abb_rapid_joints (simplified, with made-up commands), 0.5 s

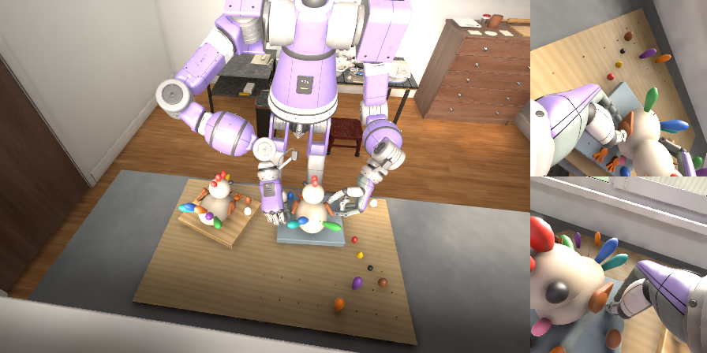R joints 74 38 -101 111 10 -57 108, 425 -19 44, 2 33 -94, 100 -1 1, 3, tips 25 31 125, 16 55 124, 7 44 74, -10 41 66. L joints 1 13 4 118 47 -69 84, 383 120 77, 25 -93 -27, -49 -37 79, 8, tips 13 -30 123, 15 -62 125, 6 -44 69, -10 -41 62. Torso joints 498. Base. Camera 911 -11 728, -69 -10 -72, -14 99 0
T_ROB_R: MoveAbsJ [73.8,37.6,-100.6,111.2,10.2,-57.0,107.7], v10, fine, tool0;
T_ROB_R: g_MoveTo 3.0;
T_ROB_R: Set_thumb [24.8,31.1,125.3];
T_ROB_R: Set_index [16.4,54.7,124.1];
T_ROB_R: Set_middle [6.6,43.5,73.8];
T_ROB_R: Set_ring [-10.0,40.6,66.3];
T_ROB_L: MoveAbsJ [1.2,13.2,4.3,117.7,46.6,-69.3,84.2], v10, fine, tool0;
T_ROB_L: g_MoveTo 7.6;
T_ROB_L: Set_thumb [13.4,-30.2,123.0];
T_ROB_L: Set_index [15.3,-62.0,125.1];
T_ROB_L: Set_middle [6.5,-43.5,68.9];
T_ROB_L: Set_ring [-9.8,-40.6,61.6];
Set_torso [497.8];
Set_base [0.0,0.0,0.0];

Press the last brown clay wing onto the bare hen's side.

T_ROB_R: MoveAbsJ [73.0,37.0,-100.9,110.1,9.7,-56.5,108.1], v20, fine, tool0;
T_ROB_R: g_MoveTo 17.8;
T_ROB_R: Set_thumb [16.9,21.0,126.7];
T_ROB_R: Set_index [14.2,63.3,126.6];
T_ROB_R: Set_middle [6.6,43.5,73.9];
T_ROB_R: Set_ring [-10.0,40.6,66.4];
T_ROB_L: MoveAbsJ [1.8,12.6,3.4,117.7,45.0,-69.4,85.0], v10, fine, tool0;
T_ROB_L: g_MoveTo 0.0;
T_ROB_L: Set_thumb [15.5,-32.7,123.0];
T_ROB_L: Set_index [15.7,-57.9,124.1];
T_ROB_L: Set_middle [6.5,-43.7,70.6];
T_ROB_L: Set_ring [-9.9,-40.7,61.6];
